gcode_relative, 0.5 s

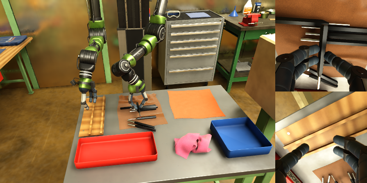R 558 -214 953, 0 1 -100, -97 23 0, 44, tips 0 -31 146, 12 30 147, -12 30 147. L 514 30 899, 11 2 -99, -14 99 1, 8, tips 0 14 145, 12 -11 147, -12 -11 146. Base. Camera 1395 76 1560, -84 -4 -54, -3 100 -4

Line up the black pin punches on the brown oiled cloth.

T1 G91 G1 X0.0 Y0.0 Z0.0 A0.0 B0.0 C0.0 S43.8
T2 G91 G1 X-3.8 Y-16.2 Z-1.6 A-2.9 B-2.7 C19.2 S0.0
